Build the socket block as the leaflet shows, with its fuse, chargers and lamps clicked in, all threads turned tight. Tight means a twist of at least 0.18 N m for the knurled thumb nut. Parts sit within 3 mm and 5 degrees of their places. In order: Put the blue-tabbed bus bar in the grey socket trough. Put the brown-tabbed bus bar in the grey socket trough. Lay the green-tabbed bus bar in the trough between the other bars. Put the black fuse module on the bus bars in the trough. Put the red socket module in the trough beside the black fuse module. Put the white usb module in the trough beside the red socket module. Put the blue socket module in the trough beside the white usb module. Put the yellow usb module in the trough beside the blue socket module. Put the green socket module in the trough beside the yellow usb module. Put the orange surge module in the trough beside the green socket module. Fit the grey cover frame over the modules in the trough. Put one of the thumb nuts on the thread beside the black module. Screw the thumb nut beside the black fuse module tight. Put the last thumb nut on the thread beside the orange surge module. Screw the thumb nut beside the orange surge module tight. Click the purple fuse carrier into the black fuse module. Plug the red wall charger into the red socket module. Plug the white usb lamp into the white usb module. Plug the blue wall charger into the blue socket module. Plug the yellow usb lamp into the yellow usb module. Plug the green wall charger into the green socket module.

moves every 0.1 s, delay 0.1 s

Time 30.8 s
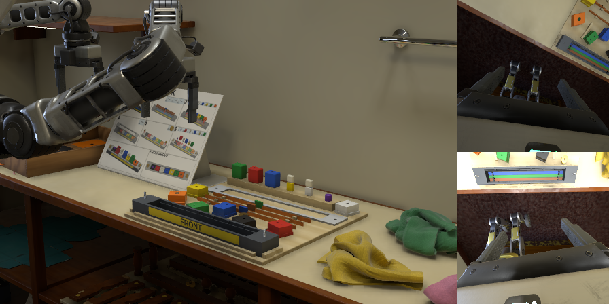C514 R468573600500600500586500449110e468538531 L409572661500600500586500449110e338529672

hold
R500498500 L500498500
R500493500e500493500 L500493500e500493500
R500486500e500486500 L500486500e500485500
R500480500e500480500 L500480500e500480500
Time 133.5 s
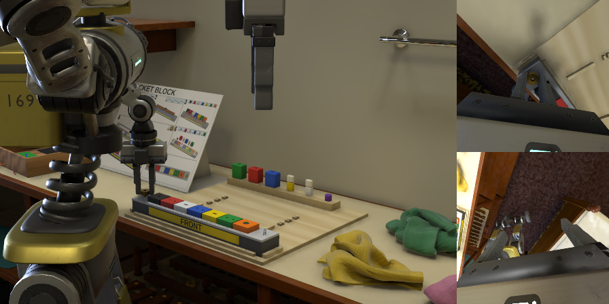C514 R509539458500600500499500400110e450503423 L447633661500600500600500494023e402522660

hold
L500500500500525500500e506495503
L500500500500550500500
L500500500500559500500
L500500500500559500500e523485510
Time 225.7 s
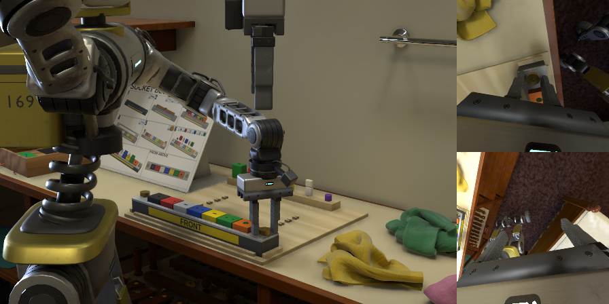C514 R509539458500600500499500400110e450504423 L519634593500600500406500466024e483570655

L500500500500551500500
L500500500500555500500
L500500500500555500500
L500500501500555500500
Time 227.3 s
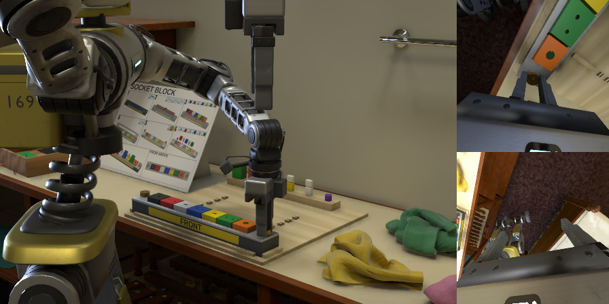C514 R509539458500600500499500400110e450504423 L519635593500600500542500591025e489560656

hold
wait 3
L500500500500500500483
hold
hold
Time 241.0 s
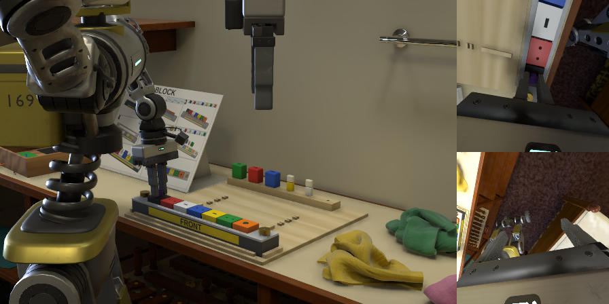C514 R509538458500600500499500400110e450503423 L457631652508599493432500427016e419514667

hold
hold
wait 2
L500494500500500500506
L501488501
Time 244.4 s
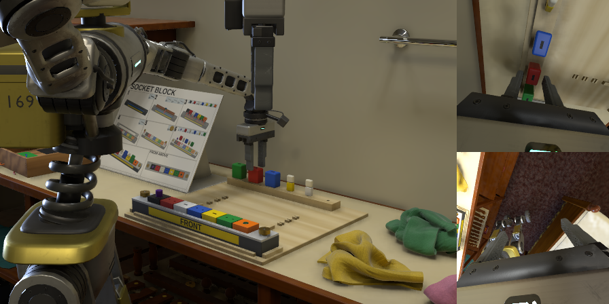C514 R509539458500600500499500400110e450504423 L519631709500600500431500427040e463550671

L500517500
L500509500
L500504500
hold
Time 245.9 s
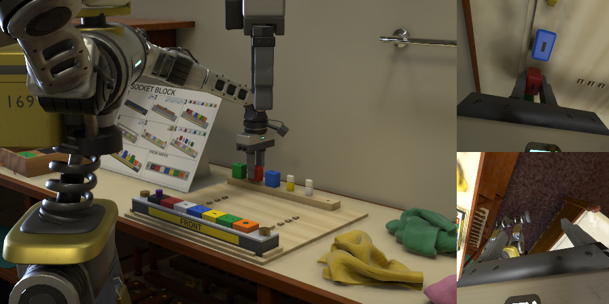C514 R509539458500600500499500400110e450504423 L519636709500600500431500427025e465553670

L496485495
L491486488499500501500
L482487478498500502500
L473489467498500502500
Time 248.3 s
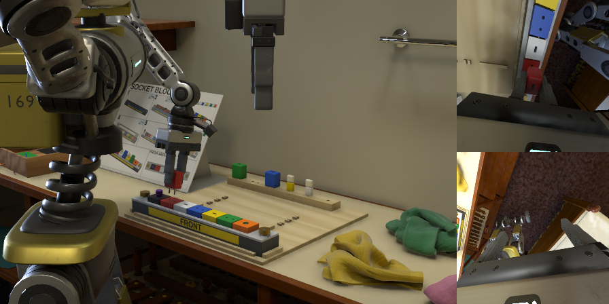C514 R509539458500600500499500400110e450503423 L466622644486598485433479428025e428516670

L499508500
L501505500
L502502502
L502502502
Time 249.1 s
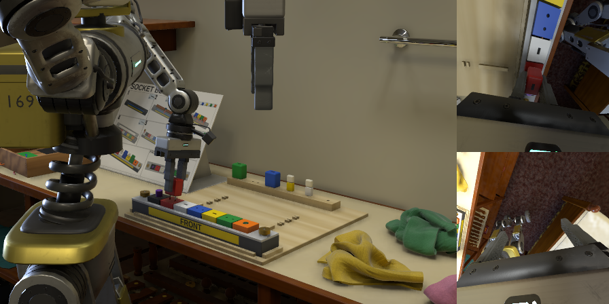C514 R509539458500600500499500400110e450504423 L466626644489599487433483428025e430517671

L498500498509499491500
L499500498506500494500
hold
hold
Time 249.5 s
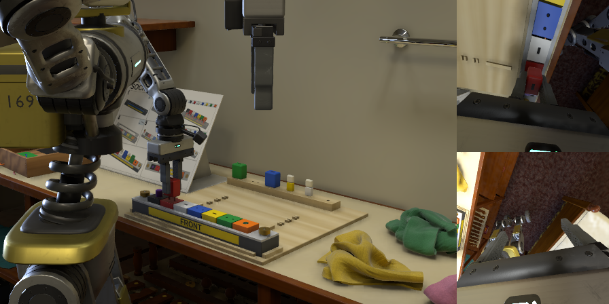C514 R509539458500600500499500400110e450504423 L465627644501600500432501427025e427516670

hold
L500505500
L500509500
L499512500
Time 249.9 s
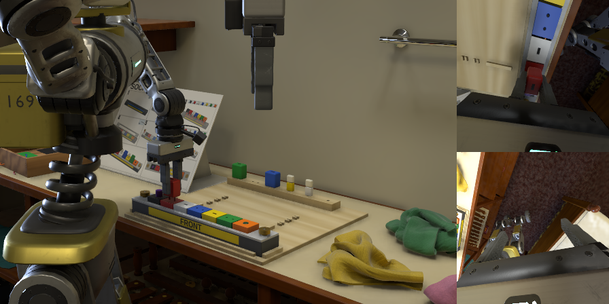C514 R509539458500600500499500400110e450503423 L465627643501600500432501427025e428516670

L499513500
L499514500
L499513500
hold
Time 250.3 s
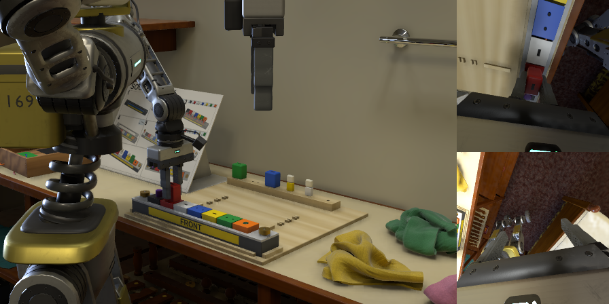C514 R509539458500600500499500400110e450503423 L465630643501600500432501427025e430518671

L499512501
L499506501
L499500500
L499498500
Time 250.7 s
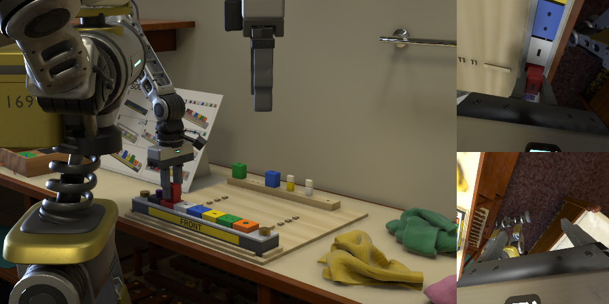C514 R509539458500600500499500400110e450504423 L465630643501600500432501427025e429518671

hold
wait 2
L500500500
hold
hold
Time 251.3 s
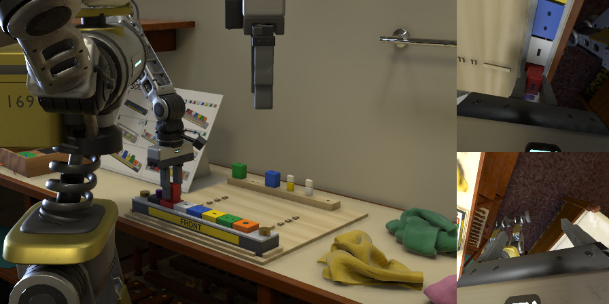C514 R509538458500600500499500400110e450503423 L465630643501600500432500427025e429518671

hold
L500500500500500500523
hold
hold
hold
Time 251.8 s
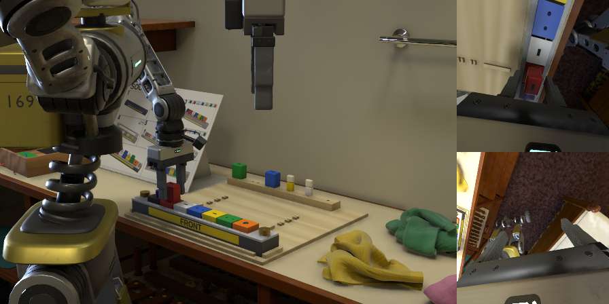C514 R509539458500600500499500400110e450503423 L465630643501600500432500427048e429518671

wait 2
L506480503
L514461506499500499500
L526462511498500498500
L539472515497500497478e496497497
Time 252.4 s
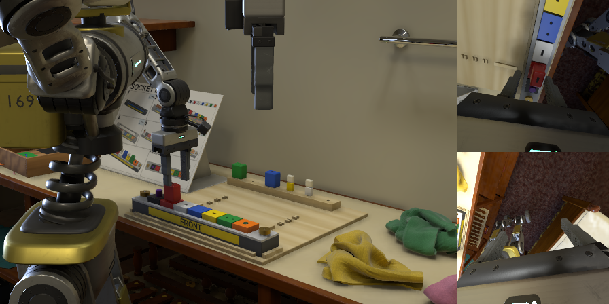C514 R509539458500600500499500400110e450503423 L469619645502600499432501427048e426512668

L546482518497500497500e504511505
L547488519497500497500e510518510
L547494519497500496500
L547500519497500496500
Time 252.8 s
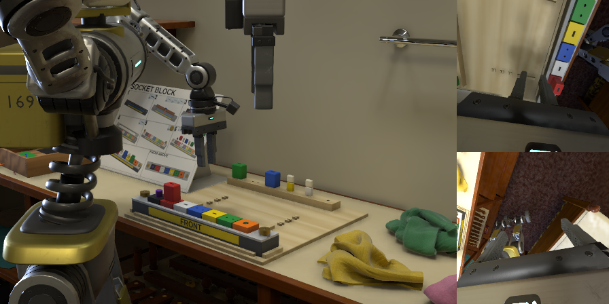C514 R509538458500600500499500400110e450504423 L489612653506600495432500427026e427514669

L547504519497500497500
L547507519497500497500
L547509519497500496500
L547511520498500496500
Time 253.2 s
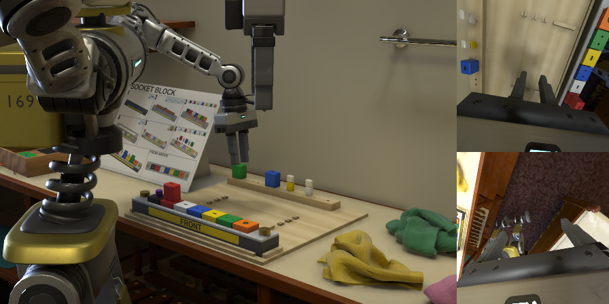C514 R509539458500600500499500400110e450504423 L510614661511599489432499427026e438526674

L547512520498500496500
L547513520498500496500
L547513519498500496500
L546513519497499496500
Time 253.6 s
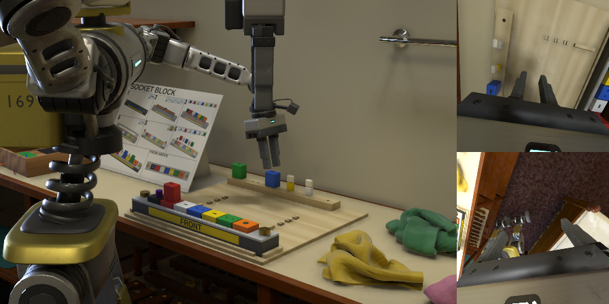C514 R509539458500600500499500400110e450504423 L530619669516598485432500427026e452540675

L546512520498499496500
L543511519498500497500
L531509513499500498500
L518508508500500498500
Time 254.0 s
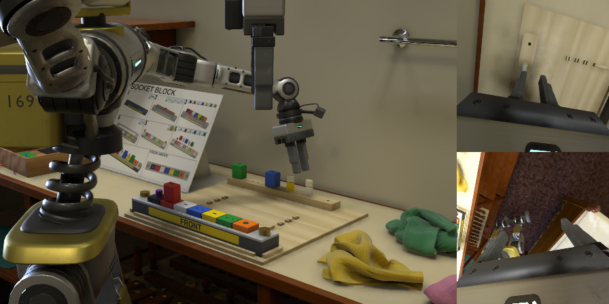C514 R509539458500600500499500400110e450504423 L551625676520596480432499427026e472555667

L508504505
hold
L501500501
hold
hold
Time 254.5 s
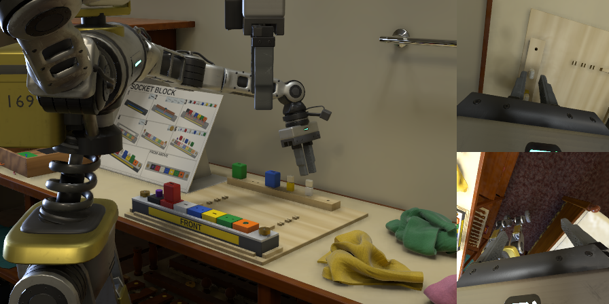C514 R509539458500600500499500400110e450503423 L553626678522596480432500427026e474557666

L501508500
L501518501
L501524501
L500525500
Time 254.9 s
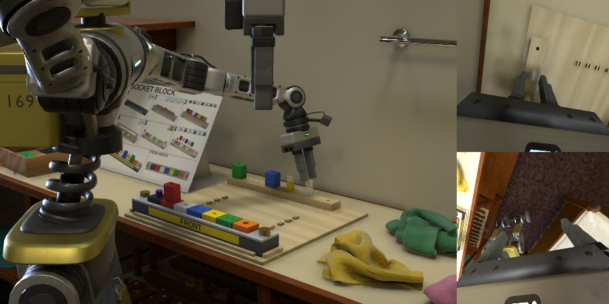C514 R509539458500600500499500400110e450503423 L553631678522596480432500427026e476558664

L500519500
L500511500
hold
hold
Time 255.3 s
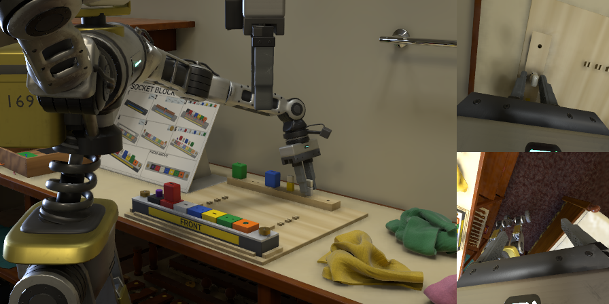C514 R509539458500600500499500400110e450503423 L553638678522596480432500427026e478562662

L500500501500500500474
hold
hold
hold
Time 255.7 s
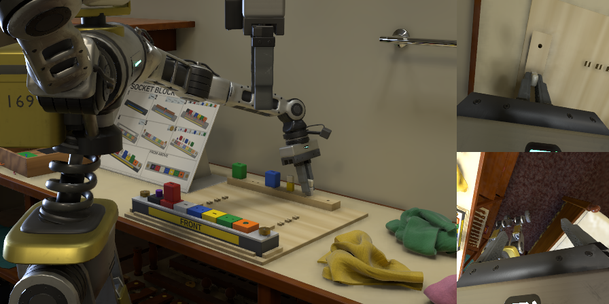C514 R509539458500600500499500400110e450503423 L553638678522596480432500427010e478562661

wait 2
L500496500
L500493500
L500490500
L499489499
L494487496500500501500e488489509
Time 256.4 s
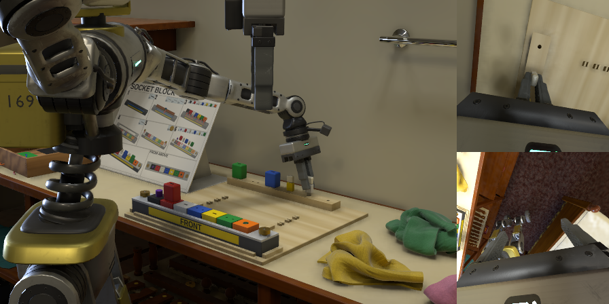C514 R509539458500600500499500400110e450503423 L553635678522596480432500427010e478561663

L486487492e481486514
L473488485499500502500e469481518
L460489479498500503500
L453490475498500504500
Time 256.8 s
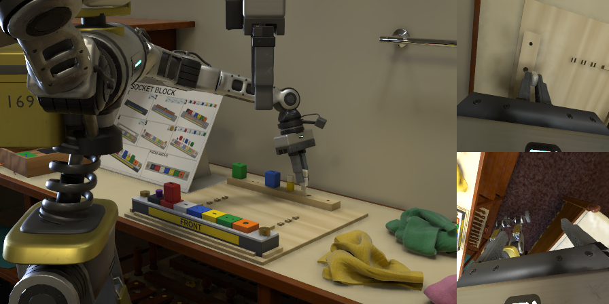C514 R509539458500600500499500400110e450504423 L547630674520596480432499427010e469555668

L452490473498500504500
L452492473498500504500
L452493473497500503500
L452493473497501503500
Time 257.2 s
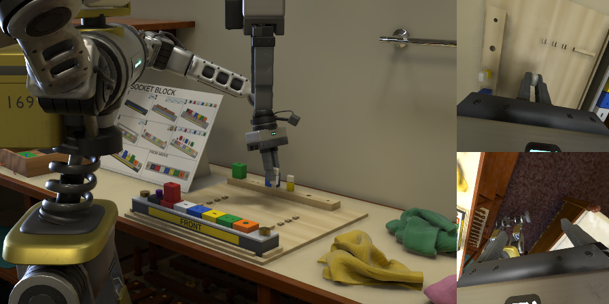C514 R509539458500600500499500400110e450504423 L526625664515597479433494426010e452542674

L453494474498501504500
L453495474498500504500
L452496474498500504500
L452497474498500504500
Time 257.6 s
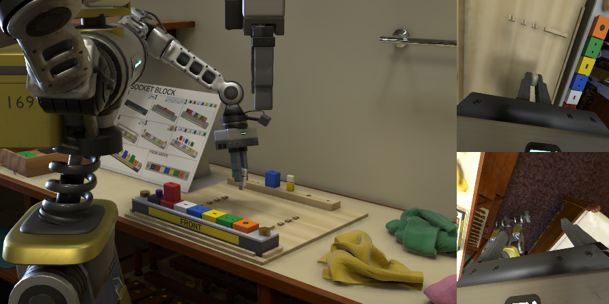C514 R509539458500600500499500400110e450504423 L505623652510596476433489427010e441528674

L453498474498500503500
L454499474498500503500
L457500476498500504500
L468502482
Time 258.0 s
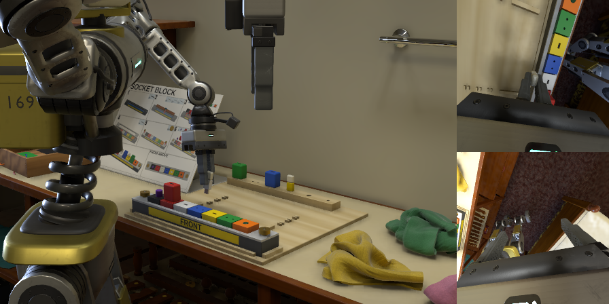C514 R509539458500600500499500400110e450504423 L482622640505596473434483427010e433514671

L481504489
L491503495
L497501499500501501500
hold
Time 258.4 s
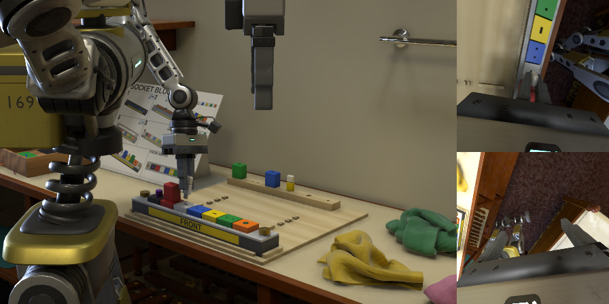C514 R509539458500600500499500400110e450504423 L474623636504596472434482427010e433513670

hold
L500504501
L500508501
L500509500
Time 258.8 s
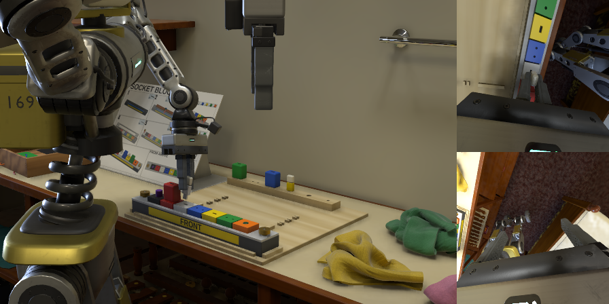C514 R509539458500600500499500400110e450504423 L474623636503596472434481428010e434513670

L500507500
L501504501
L502502501
L504501501
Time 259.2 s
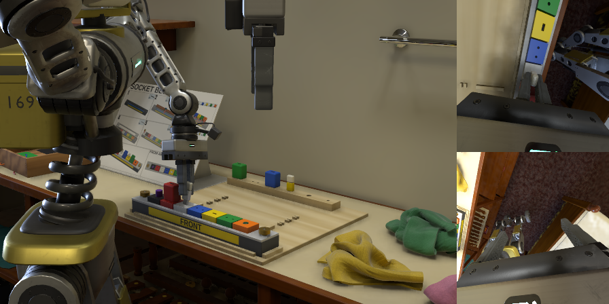C514 R509539458500600500499500400110e450504423 L474626636502596472434481428010e435516671

L505502501501500498500
L503502500503500494500
L501501500505500490500e493496498
L499501500506500487500
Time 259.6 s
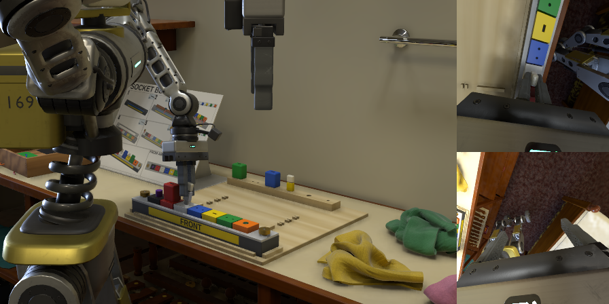C514 R509539458500600500499500400110e450504423 L475627636505596474433484428010e435516671

L497501500505500486500
L498500500
L499499500501500497500
hold
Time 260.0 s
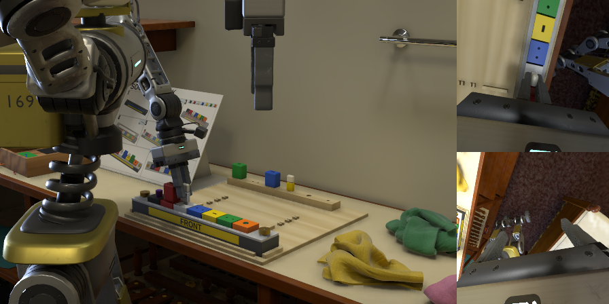C514 R509539458500600500499500400110e450504423 L474627636521596480432500427010e429515670

hold
hold
L500503500
L500506500
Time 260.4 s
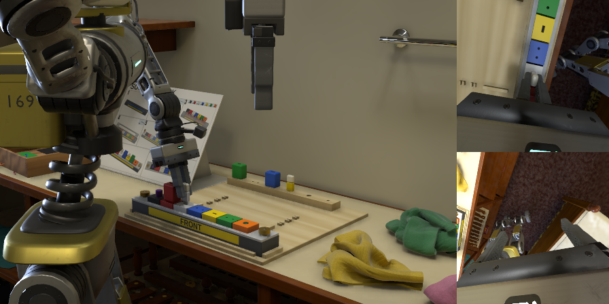C514 R509539458500600500499500400110e450504423 L474627636522596481432501427010e429515670

L500507499
L501507499
L501507499
L501509500
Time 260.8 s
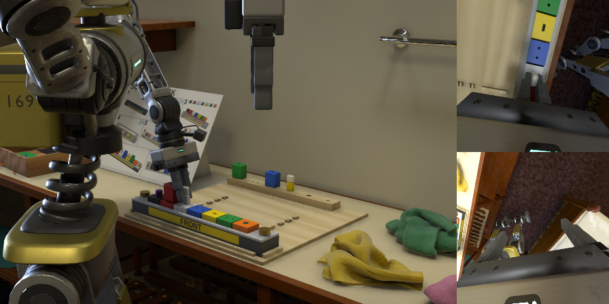C514 R509538458500600500499500400110e450503423 L474629636522596481432501427010e429517671

hold
hold
L500503500
L500499500
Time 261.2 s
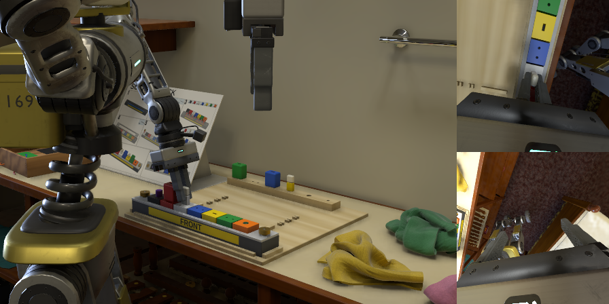C514 R509539458500600500499500400110e450504423 L474629636522596481432501427010e430517671

L500498500
hold
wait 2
L500500500
hold
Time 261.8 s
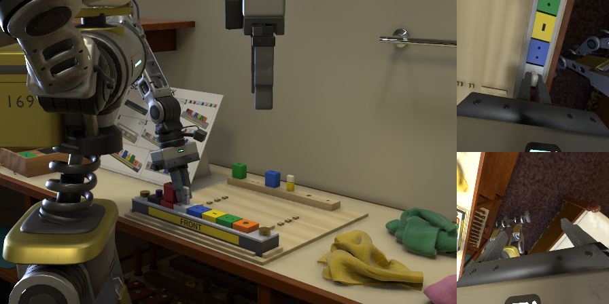C514 R509538458500600500499500400110e450503423 L474629636522596480432500427010e430517671

hold
hold
L500500500500500500528
hold
hold
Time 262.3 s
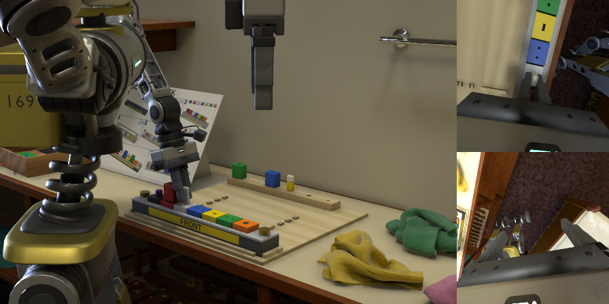C514 R509538458500600500499500400110e450503423 L474629636522596480432501427031e430517671

hold
hold
hold
L504478506500500501500
L510458513501500502503
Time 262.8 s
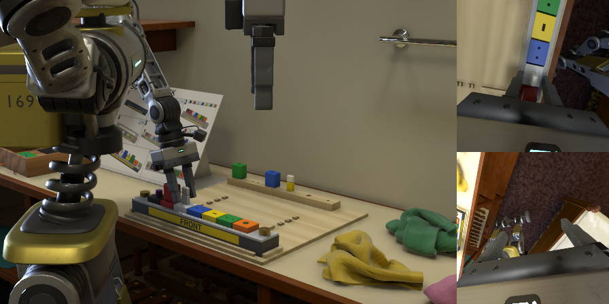C514 R509538458500600500499500400110e450504423 L474626637521596480432500427038e430513670

L518461520503500503500e509457483
L525473527504500504500e502482491
L530482533504501504500
L533488537504500504500
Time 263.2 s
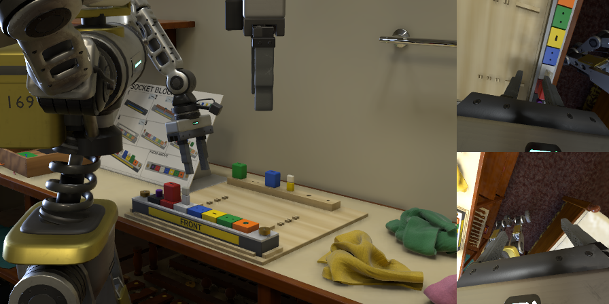C514 R509539458500600500499500400110e450504423 L483613646517598485432501427041e432501665

L534496538504500505500
L535502538504500505500
L534507539505500505500
L534510540505500505500
